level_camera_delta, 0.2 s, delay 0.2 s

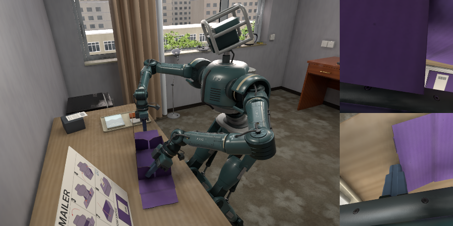R -168 603 1048, 1 100 -6, 22 -6 -97, 0. L -114 606 680, -66 73 -15, 22 0 -98, 1. Base. Camera 1437, -2 43 90, 100 4 0

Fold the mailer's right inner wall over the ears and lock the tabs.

R502485487468499492501 L501513502500500500499 B500500500
